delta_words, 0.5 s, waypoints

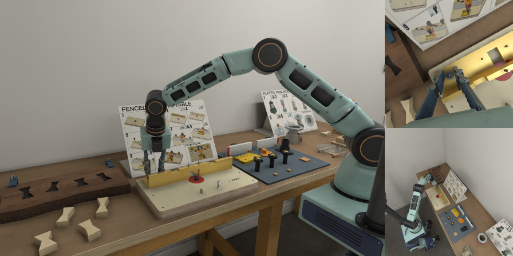R -130 417 855, -8 96 26, 96 0 28, 28. Base. Camera 474, 1 28 96, 100 -2 0

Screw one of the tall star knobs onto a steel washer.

R right 1 up 20 away 1 open 3 B500500500
